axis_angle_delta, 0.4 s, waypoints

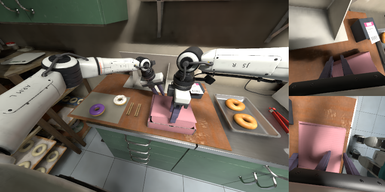R 452 -30 113, -2 0 -100, -100 -8 2, 51. L 648 52 57, 26 -39 -88, -5 -92 39, 30. Base. Head 16 42. Camera 151 23 481, 72 20 -67, 27 -96 0

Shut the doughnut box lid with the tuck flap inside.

right position: -0.1 0.0 -1.3; rotation: -0.08 -1.00 -0.02 1.7; gripper: 5.0
left position: 0.0 0.0 0.0
base: 0.0 0.0 0.0
head: -0.1 0.0
